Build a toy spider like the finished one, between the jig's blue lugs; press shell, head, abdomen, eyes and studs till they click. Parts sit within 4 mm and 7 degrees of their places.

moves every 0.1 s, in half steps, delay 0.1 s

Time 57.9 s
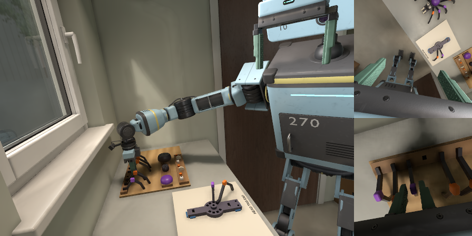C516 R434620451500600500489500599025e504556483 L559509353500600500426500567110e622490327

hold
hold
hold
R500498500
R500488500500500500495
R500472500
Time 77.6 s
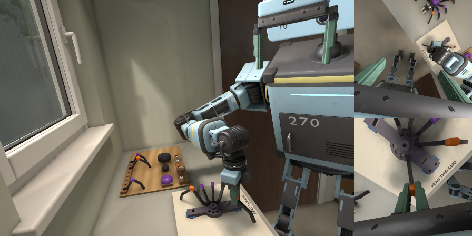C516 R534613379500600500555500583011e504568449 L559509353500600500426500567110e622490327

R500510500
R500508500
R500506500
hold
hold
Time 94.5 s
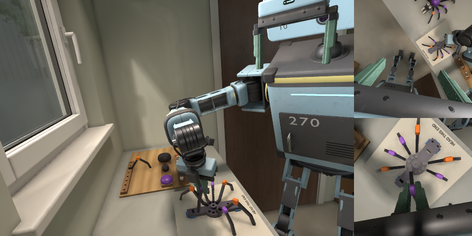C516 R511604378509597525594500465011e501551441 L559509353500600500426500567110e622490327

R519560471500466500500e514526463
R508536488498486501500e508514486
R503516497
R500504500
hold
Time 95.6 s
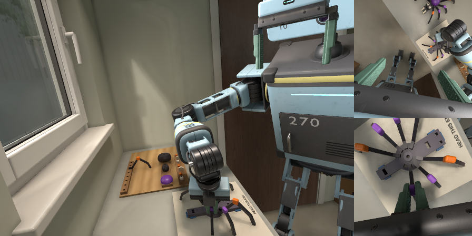C516 R514615374505597525598500480011e503556436 L559509353500600500426500567110e622490327

R500510500
R500510500
R500510500
R500510500
hold
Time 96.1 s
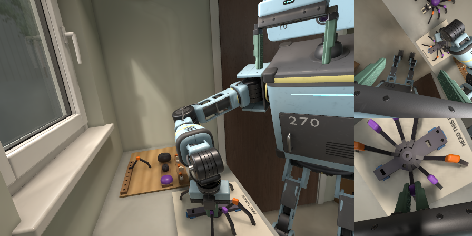C516 R514618374505597525598500480011e503557436 L559509353500600500426500567110e622490327

R500504500
hold
hold
R500500500500500500511
hold
hold
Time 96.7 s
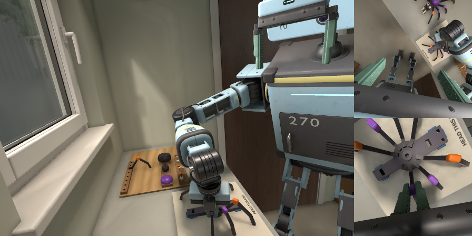C516 R514618374505597525598500480022e503557436 L559509353500600500426500567110e622490327

hold
R500492500
R500478500
R498460501500502500500
R497442503500504500500
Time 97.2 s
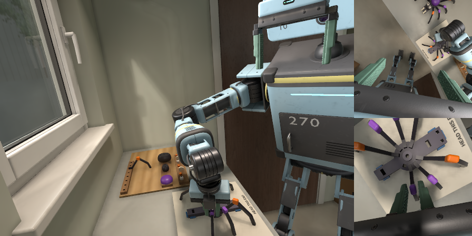C516 R514615374505597525598500480022e503555436 L559509353500600500426500567110e622490327

R490446514500516500500
R479470529500538500500
R467492547500560500500
R454500565498578501500e486494587
R446500572498588501500e489490600
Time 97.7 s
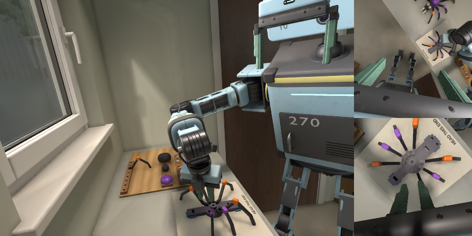C516 R509606382513597521585500447022e499552450 L559509353500600500426500567110e622490327

R446500572498592501500e496492602
R446502572499592503500e504492599
R442500571501594502500e509486597
R442500571501594502500
R442500571501592502500
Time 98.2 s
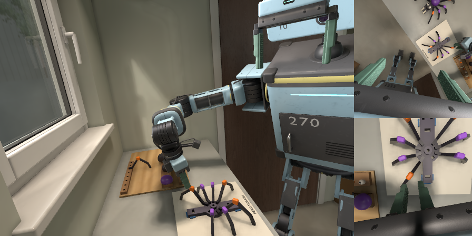C516 R493606402522597503511500401022e501549477 L559509353500600500426500567110e622490327

R440500574501592502500
R438500573501592504500
R438502573503592503500
R439500575503592501500
R439500575503592501500
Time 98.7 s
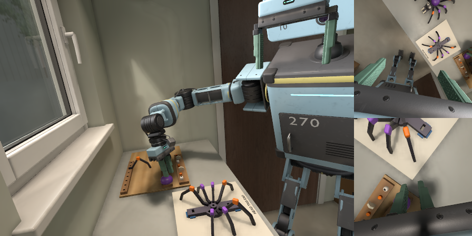C516 R476606423514598486430500429022e508543498 L559509353500600500426500567110e622490327

R437500575503594501500
R436500578503594501503
R437502577504592500500
R437500577504592500500
R436500580504594500500
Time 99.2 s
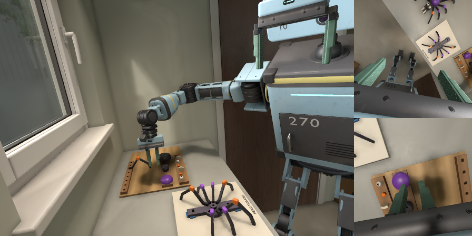C516 R459606444499598483401500511025e514539507 L559509353500600500426500567110e622490327

R438500579504594499500
R439502581502594499500
R439502581502592499500
R440500579504590499500
R448500571504582499500
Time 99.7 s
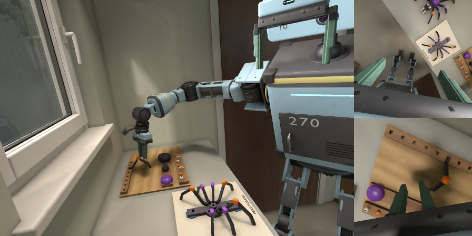C516 R442606467488599491446501584025e514539508 L559509353500600500426500567110e622490327

R460500558502566499500
R472506539500546500500
R486514518500524500500
R494516507
hold
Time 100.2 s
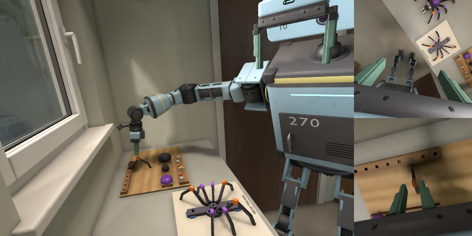C516 R433608478486599498489500599025e512541505 L559509353500600500426500567110e622490327

hold
hold
hold
R502514499
R503528501
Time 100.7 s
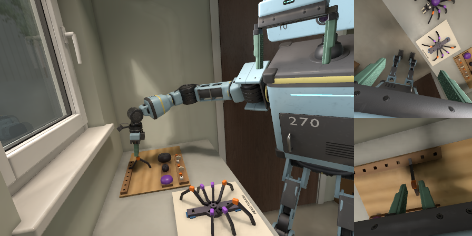C516 R433609478486599498489500599025e512541505 L559509353500600500426500567110e622490327

R503538501
R501538502500502500500
R500524500
R500510500500500500483
hold
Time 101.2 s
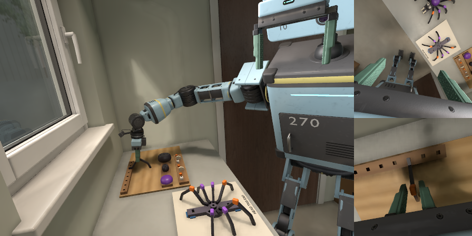C516 R433617478486599498489500599022e511543504 L559509353500600500426500567110e622490327

hold
hold
R500498500
R500486500500500500495
R500468500
R502436495500496500500
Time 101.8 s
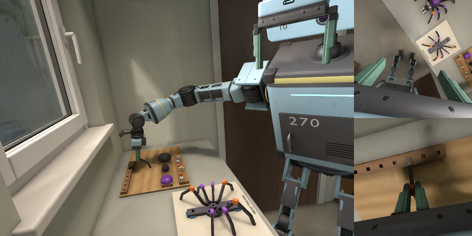C516 R433615478486599498489500599011e512542504 L559509353500600500426500567110e622490327

R508412486500486500500
R521410466500464500500
R537424445500442500500
R551454425500424500500
R557482414499412498500
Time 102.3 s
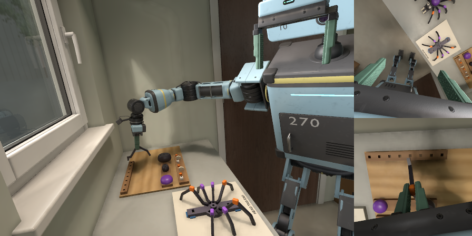C516 R440594469487599494457500590011e515537509 L559509353500600500426500567110e622490327

R561498408499406498500
R561500406499406498500
R561502408500406500500
R562502410500406500500
R563500412499406498500
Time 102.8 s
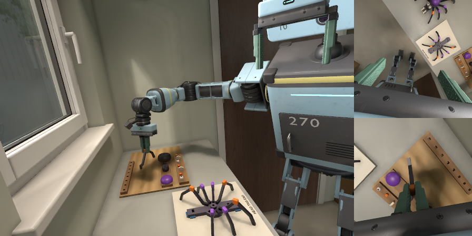C516 R457593444496599487403499522011e512539505 L559509353500600500426500567110e622490327

R563500412499404498500e477518462
R563500412499406498500e473514452
R563498412500406500500e472522444
R562500414498404501500e471524436
R560502417497406499500
